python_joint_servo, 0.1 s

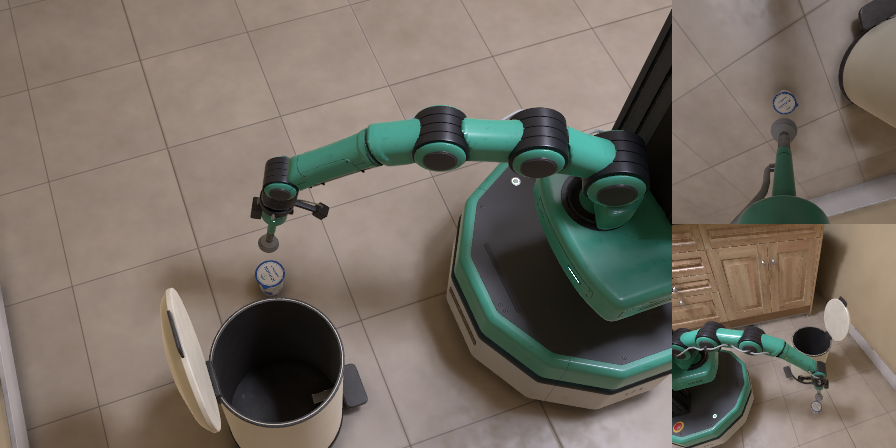R joints 24 67 12 48 0 44 0, 631 -251 213, 14 -7 -99, 41 91 0, 40. Torso joints 144. Camera 779 581 1823, -16 -45 -88, -94 33 0
arm.servo_j([0.413, 1.170, 0.207, 0.831, -0.005, 0.776, 0.008])
arm.gripper.move(0.040)
torso.move(0.144)

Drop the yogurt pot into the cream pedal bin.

arm.servo_j([0.412, 1.159, 0.209, 0.834, -0.005, 0.781, 0.008])
torso.move(0.136)
